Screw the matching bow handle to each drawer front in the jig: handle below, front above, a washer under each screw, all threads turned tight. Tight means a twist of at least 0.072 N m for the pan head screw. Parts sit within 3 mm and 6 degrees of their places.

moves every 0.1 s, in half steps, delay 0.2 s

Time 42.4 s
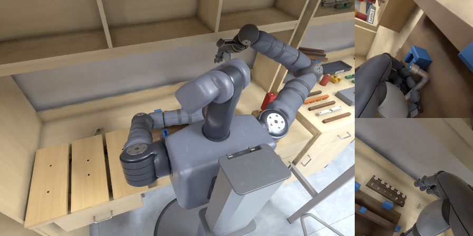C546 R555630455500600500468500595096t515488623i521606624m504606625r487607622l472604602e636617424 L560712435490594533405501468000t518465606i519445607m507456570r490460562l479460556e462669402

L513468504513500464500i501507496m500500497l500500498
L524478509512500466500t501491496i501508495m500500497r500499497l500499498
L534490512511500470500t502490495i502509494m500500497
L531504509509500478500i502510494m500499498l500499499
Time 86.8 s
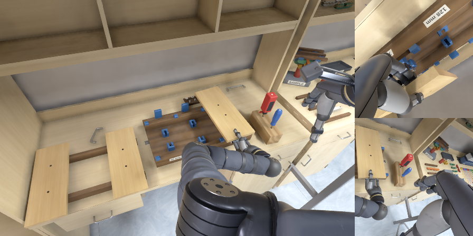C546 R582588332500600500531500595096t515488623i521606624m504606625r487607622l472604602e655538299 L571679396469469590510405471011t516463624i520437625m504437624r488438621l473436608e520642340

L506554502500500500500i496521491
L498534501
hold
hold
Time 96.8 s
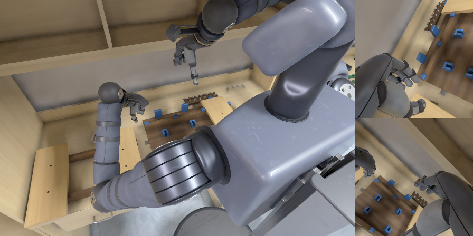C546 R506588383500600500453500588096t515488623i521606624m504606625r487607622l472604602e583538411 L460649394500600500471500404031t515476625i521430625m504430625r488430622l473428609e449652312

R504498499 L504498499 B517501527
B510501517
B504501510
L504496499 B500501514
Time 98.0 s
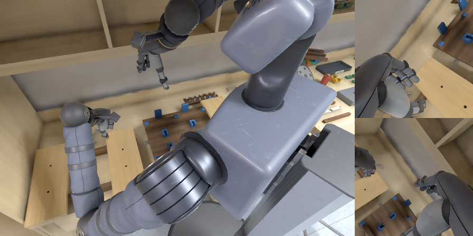C546 R484588375500600501432500573096t515488623i521606624m504606625r487607622l472604602e548538423 L436649374500600500496500400031t515476625i521430625m504430625r488430622l473428609e447652291

R500500500
hold
hold
hold
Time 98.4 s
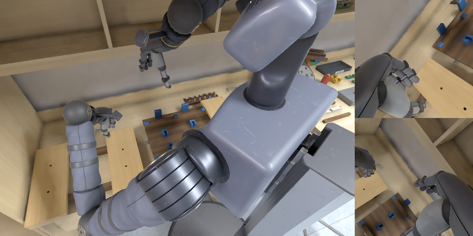C546 R485588376500600500432500574096t515488623i521606624m504606625r487607622l472604602e549538423 L437649375500600500496500400031t515476625i521430625m504430625r488430622l473428609e446652292

hold
B500500500
Ri498500500m500487500r500495501
Ri496500500m500461491r500472499l501485506
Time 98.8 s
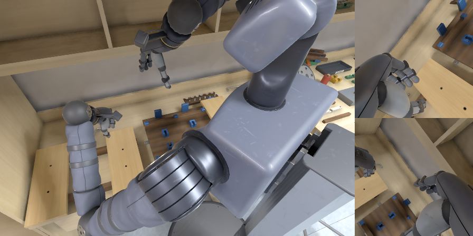C546 R485588376500600500432500574096t515488623i521606624m504606625r487607622l472604602e549538423 L437649375500600500496500400031t515476625i521430625m504430625r488430622l473428609e446652292

Ri495500500m501444468r501440477l505454502
Rm502454454r502442452l507437477
Ri498500500m502477460r505467448l506453454
Rr503493468l504482458
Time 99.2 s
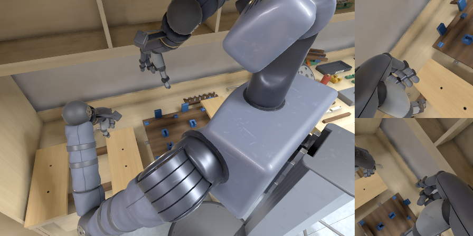C546 R485588376500600500432500574074t515488623i516604624m505549595r488547599l474557603e549538423 L437649375500600500496500400031t515476625i521430625m504430625r488430622l473428609e446652292

Rr500499492
Rm500500498r500500498l501500496
R506506508t500506501i500494501r499500498l501501497
R517518528501502498500t500512501i500489501
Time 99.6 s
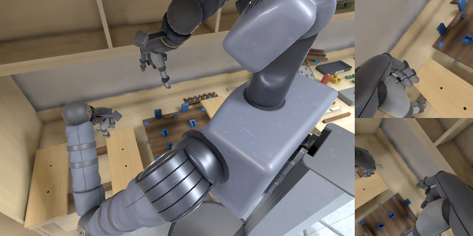C546 R485588376500600500432500574071t515488623i515605624m506543575r491540569l478539562e549538423 L437649375500600500496500400031t515476625i521430625m504430625r488430622l473428609e446652292

R531532553501504498500t500513501i500488501l500501498
R540544576501504496500t500511498i500487493
R548552587503506497500t500511492i500486487
R550556592503506497500t500513483i500487483
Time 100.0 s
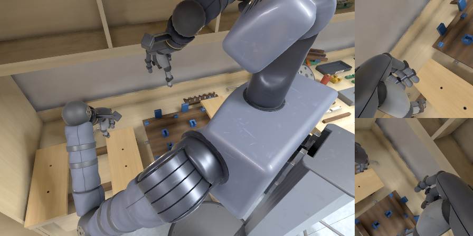C546 R489593383501600501434500575053t515500624i516593625m506543574r490540566l479539560e553540428 L437649375500600500496500400031t515476625i521430625m504430625r488430622l473428609e446652292

R551556590504506495500t501510485i501490489
R551556590504506495500t500511490i501490495e584546541
R551556590504506495500t501511496i501491499
R553556590503506497500t501510499i501495500
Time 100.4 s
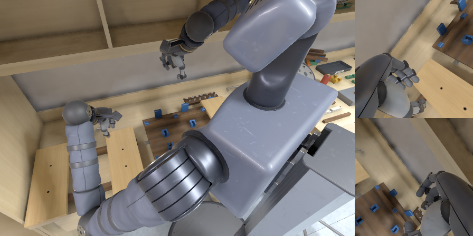C546 R500605403505600503437501577029t516515609i516575608m506543574r490540566l479539560e568550439 L437649375500600500496500400031t515476625i521430625m504430625r488430622l473428609e446652292

R553556590503506497500t501508499i501495500
R551558590504506495500t500499499i501496498r500500499
R551558590504506495500t499494500i500498500
R551556588504506495500t500500501i500499500
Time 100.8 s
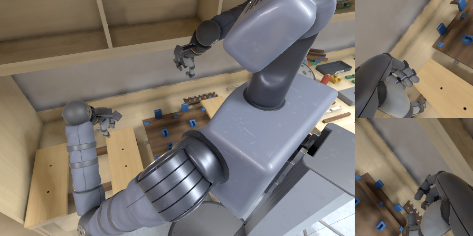C546 R512619425508600504441501581013t517527606i518566607m506543574r490540566l479539560e592565446 L437649375500600500496500400031t515476625i521430625m504430625r488430622l473428609e446652292

R554556587503506497500t501503500
R556558587503506497500t501504500e580542484
R558560586503506497500t500502499i500497499e577536479
R557560583504506495500t501509497i502490496m500500497r500501498l500500498
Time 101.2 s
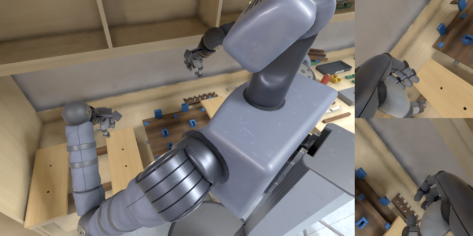C546 R524631444511599505444502583013t517526606i518566607m506543574r490540566l479539560e610576445 L437649375500600500496500400031t515476625i521430625m504430625r488430622l473428609e446652292

R558560581504506495500t500501500i500499500m500501500r500500501l500499500
R559560582504506495500t500500501i499503502m500500501r500500501l500500501
R562560581503506497500
R563562579503506497500
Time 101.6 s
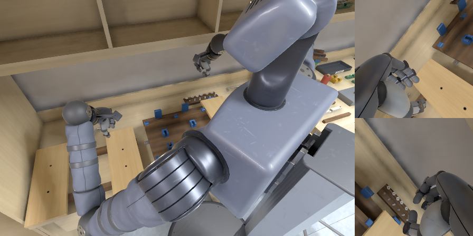C546 R535642459515599506447502585007t518531605i518561606m506544573r490540565l479539559e620582441 L437649375500600500496500400031t515476625i521430625m504430625r488430622l473428609e447652292

R563562577505508497500i500501500
R564562575506508495500
R566562573504506495500
R569564572504506495500
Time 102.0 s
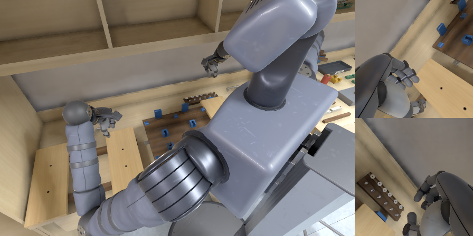C546 R548656476518598508452502588011t517529607i517565608m506543574r490540566l478539560e628587437 L437649375500600500496500400031t515476625i521430625m504430625r488430622l473428609e447652292

R569564572504506495500
R569564570503506497500
R570564568503508497500e494504507
R570564566504508495500e487504509
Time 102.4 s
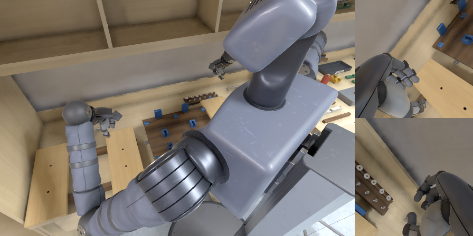C546 R565671494523597509456502590011t517529607i518565608m506543574r490540566l478539560e631590435 L437649375500600500496500400031t515476625i521430625m504430625r488430622l473428609e447652292

R570564566506506495500e482510511
R573566565504506495500e480520511
R573566565504506495500e475524514
R573566563504508495500e465528519
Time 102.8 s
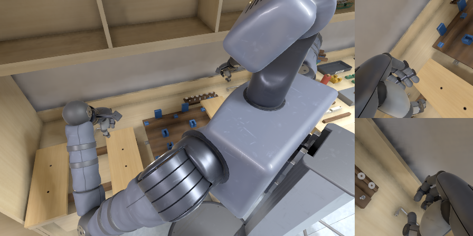C546 R580685508527596510461502592011t517529607i518565608m506543574r490540566l478539560e628592437 L437649375500600500496500400031t515476625i521430625m504430625r488430622l473428609e447652292

R571566562506508495500e456528521
R569564562506506495500e450540521
R565558556503506497500e449548517
R551548546503506497500e453550511
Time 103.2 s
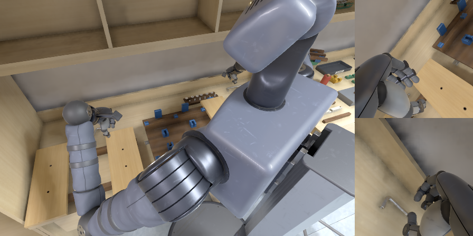C546 R594697520530595511465501594011t517529607i518565608m506543574r490540566l478539560e621597440 L437649375500600500496500400031t515476625i521430625m504430625r488430622l473428609e446652292

R534532533e463540506
R516514515e483522501
hold
hold
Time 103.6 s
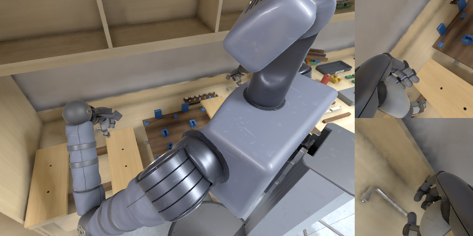C546 R604706529532594511468500595011t517529607i518565608m506543574r490540566l478539560e611607443 L437649375500600500496500400031t515476625i521430625m504430625r488430622l473428609e447651292

hold
R496520501500502500500
R493540502
R494544500
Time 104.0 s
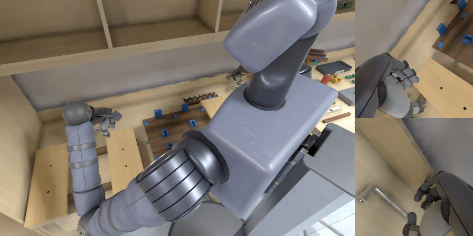C546 R604707529532594511468500595011t517529607i518565608m506543574r490540566l478539560e611607443 L437649375500600500496500400031t515476625i521430625m504430625r488430622l473428609e447652292

R498534501501502498500
R498528501
R498524499
R500516500
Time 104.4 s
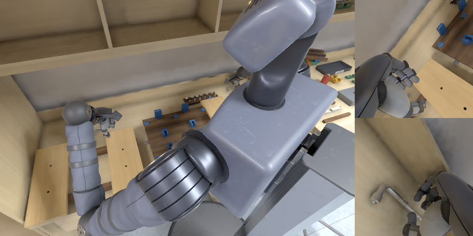C546 R603715529533594510470500595011t517529607i518565608m506543574r490540566l478539560e605615443 L437649375500600500496500400031t515476625i521430625m504430625r488430622l473428609e447652292

hold
hold
Rt500504500i500497501
Rt500505500i500496501
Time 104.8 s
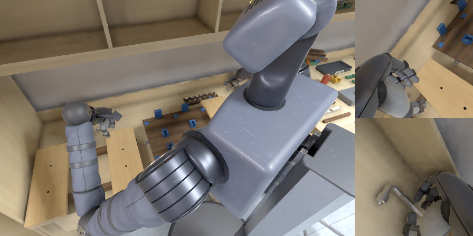C546 R603717529533594511470500595010t517529606i518565607m506543574r490540566l478539560e602619442 L437649375500600500496500400031t515476625i521430625m504430625r488430622l473428609e447651292

Ri500496501
Ri500495500
Ri501495500
Rt500501500i501495500
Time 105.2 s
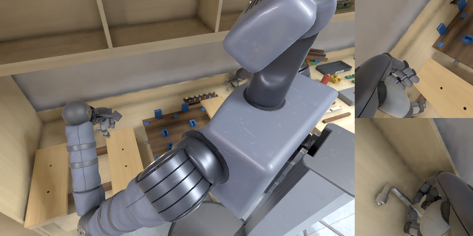C546 R603717529533594511470500595004t517534606i518561608m506543574r490540566l478539560e602619442 L437649375500600500496500400031t515476625i521430625m504430625r488430622l473428609e447652292

Rt500502500i500496501
Rt500503500i500496501
Rt500499500i499500500
Rt501502498i501497498m500500499r500500499l501500499
Rt501506496i501494496m500500497r500500497l501500497
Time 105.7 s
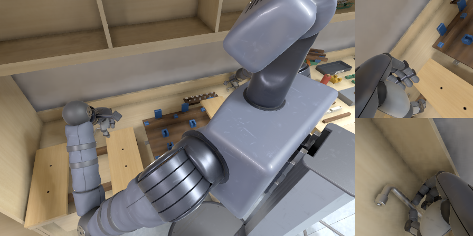C546 R603717529533594511470500595000t517535607i518556608m506543574r490540566l478539560e602619442 L437649375500600500496500400031t515476625i521430625m504430625r488430622l473428609e447652292

Rt501509495i501492495
R501502498t501508496m500500497r500500497l501500497
Rt501509496i502491496m500500497r500500497l501500497
Rm500500497
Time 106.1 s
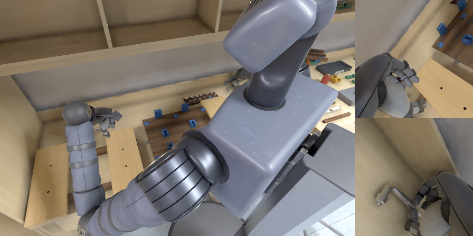C546 R603717529533594511470500595000t518535606i519556607m506543572r490540564l479539557e602619442 L437649375500600500496500400031t515476625i521430625m504430625r488430622l473428609e447652292

Rm500500497r500500497l500500498
Rm500500497r500500497l500500498
R499502498
R498494493m500500497r500501498l500501498
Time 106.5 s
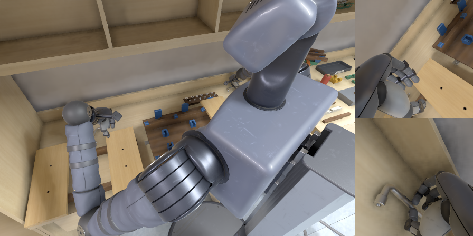C546 R603717529533594511470500595000t518536606i520556607m506544568r490540560l479539554e602619442 L437649375500600500496500400031t515476625i521430625m504430625r488430622l473428609e447652292

R495484488
R494466484t500508496i500492496m500501497r500501498
R489450482t500505497i500495497r500501498l500501499
R485434481500506500500t500504498i500496498
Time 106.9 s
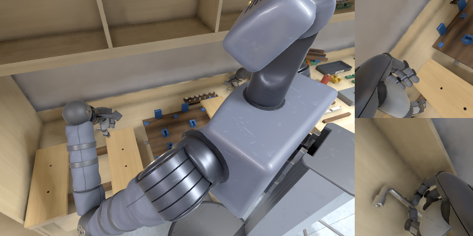C546 R603714527533594510470500595000t518535606i519556608m506544564r490541558l479540552e607613443 L437649375500600500496500400031t515476625i521430625m504430625r488430622l473428609e447652292

R475426478499512502500t500505497i501495497r499501499l500501499
R456426464499524502500t500506496i501494496r499502499
R438428449498536499500t500508496i501493496
R426428441498544499500t501509495i502492495
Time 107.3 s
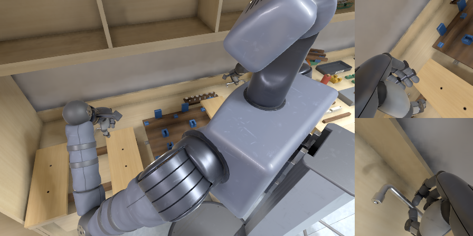C546 R597700522533594508479499598000t518535606i519556608m506545563r490542556l478542551e618602441 L437649375500600500496500400031t515476625i521430625m504430625r488430622l473428609e446652292

R422428438498546499500t501510495i502491495
R423434434498546499500
R425440430498546499500m500501500
R427450422498546499500
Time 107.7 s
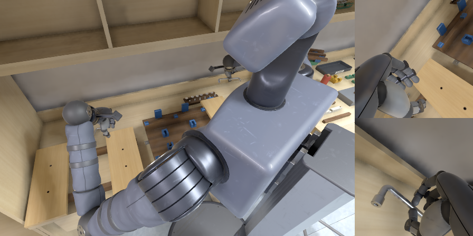C546 R583686510534594498507499600000t518535606i520555608m506545563r490543556l478542551e618598442 L437649375500600500496500400031t515476625i521430625m504430625r488430622l473428609e446652292

R427462414498546499500
R430480405498546499500
R435494400496546499500e438506519
R441508395496544499500
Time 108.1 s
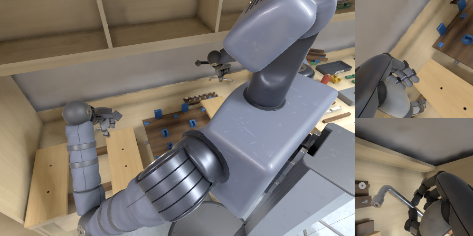C546 R568676493531594488539499592000t518535607i520555608m506545563r490543556l478542551e612596445 L437649375500600500496500400031t515476625i521430625m504430625r488430622l473428609e446652292

R446520393498542499500
R453532390498540499500
R458540392496538499500
R460544393496536501500e444524505
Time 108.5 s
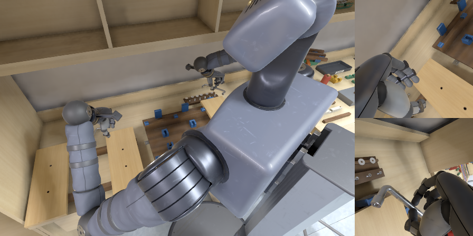C546 R555679468525594478568499573000t518535607i520555608m506545563r490543556l478542551e598601448 L437649375500600500496500400031t515476625i521430625m504430625r488430622l473428609e447651292

R461546391498536501500e438514505
R460546393498536499500e437512502
R463546391498534499500e440522497
R464546394498534499500e446532493
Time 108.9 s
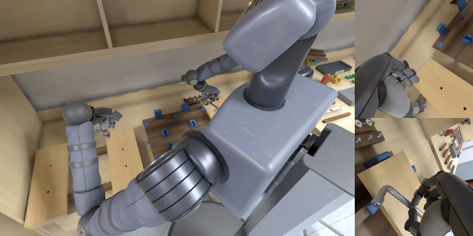C546 R548687449519594473583500556000t518535607i520555608m506545563r490543556l478542551e590604449 L437649375500600500496500400031t515476625i521430625m504430625r488430622l473428609e446652292

R468548401498532499500e456544487
R478552431498524501500
R488554463498512501500
R496536486
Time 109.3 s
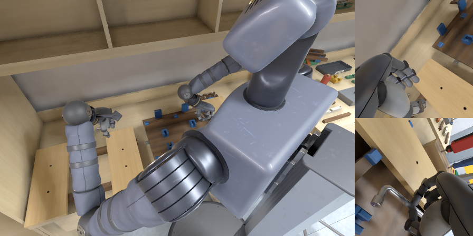C546 R540698426512594469594500534000t518535607i520555608m506545563r490543556l478542551e576613446 L437649375500600500496500400031t515476625i521430625m504430625r488430622l473428609e447651292

hold
hold
hold
hold
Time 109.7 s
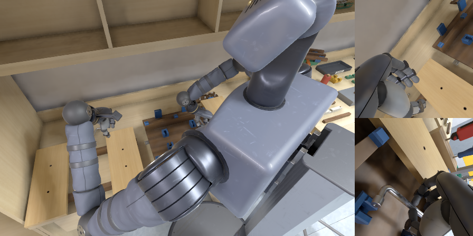C546 R539703424511594468595500533000t518535607i520555608m506545563r490543556l478542551e575616445 L437649375500600500496500400031t515476625i521430625m504430625r488430622l473428609e447651292

R500518500500502500500
R500536500
R500542500
R498538499t501508496
R496532499
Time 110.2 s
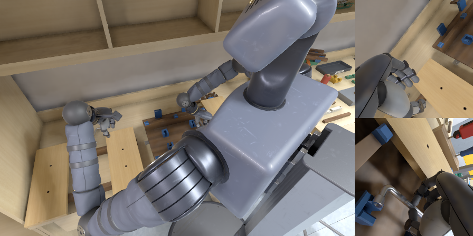C546 R539707424511594467595500532000t518535606i520555608m506545563r490543556l478542551e574618444 L437649375500600500496500400031t515476625i521430625m504430625r488430622l473428609e447651292

R496526499t502505498i501493496
R498516499t501502500i500498499
Rt501499501i500501500
R501504498t500497501i499502500
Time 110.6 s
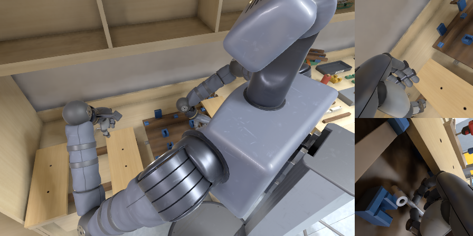C546 R539713424511594467595500532000t517537605i520556608m506545563r490543556l478542551e572622443 L437649375500600500496500400031t515476625i521430625m504430625r488430622l473428609e447651292

Rt501496500i500504500
hold
Ri500503501
Ri500503502
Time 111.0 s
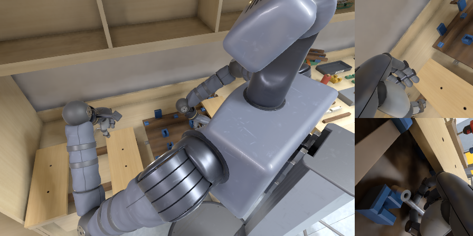C546 R538714424511594468595500532003t517533606i520557607m506545563r490543556l478542551e571622442 L437649375500600500496500400031t515476625i521430625m504430625r488430622l473428609e447651292

Rt500502500
hold
Ri499503503
hold
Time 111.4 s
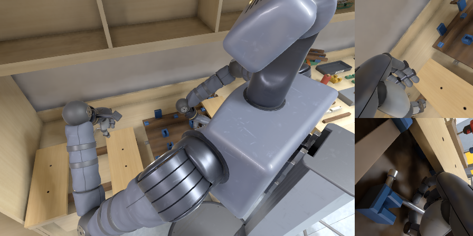C546 R538714424511594468595500532005t517532606i520558607m506545563r490543556l478542551e571622442 L437649375500600500496500400031t515476625i521430625m504430625r488430622l473428609e447651292

Ri499504503
R502502499500498500500
R502504499500494500500
R501506498500488500500
R501506498500486500500
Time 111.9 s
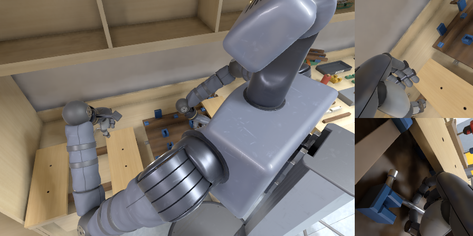C546 R538714424511594468594500533003t517534606i519559608m506545563r490543556l478542551e571622442 L437649375500600500496500400031t515476625i521430625m504430625r488430622l473428609e447651292

R501508498498488499500t500503501i499497501m500498511r500497510l501497509
R501508498498492501500t500504501i499496501
Ri500495501
Rt500499500i500500501
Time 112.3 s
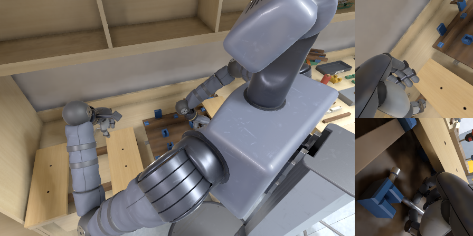C546 R539714424514594469591500541000t517536606i518558607m507543571r490540563l479539558e570622442 L437649375500600500496500400031t515476625i521430625m504430625r488430622l473428609e447651292

Rt501502498i501497498m500501500l500501499
Rt501506496i501493496m500500497r500500497l501500497
Rt501509495i501491496l501500497
R498506499500500500500m500500497r500500497l501501497
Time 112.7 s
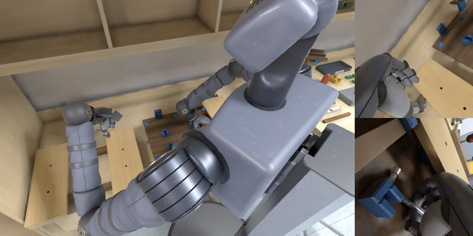C546 R539714424514594469591500541000t518536605i519558606m507544573r490540565l479539558e570622442 L437649375500600500496500400031t515476625i521430625m504430625r488430622l473428609e447652292

Rm500500497r500500497l501501497
Ri502491496m500500497
Rm500500497r500500497l500500498
R499504498m500500497r500501497l500500498
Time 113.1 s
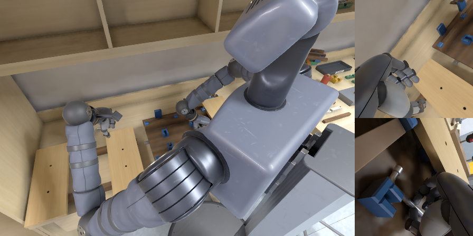C546 R539714424514594469591500541000t518537605i519558607m507544569r490540561l479540555e570622442 L437649375500600500496500400031t515476625i521430625m504430625r488430622l473428609e447651292

R498494499
R498480499m500500497r500501498l500501498
R500460500t500507497i500492497r500501498
R498446499t500504499i500495498m500501498
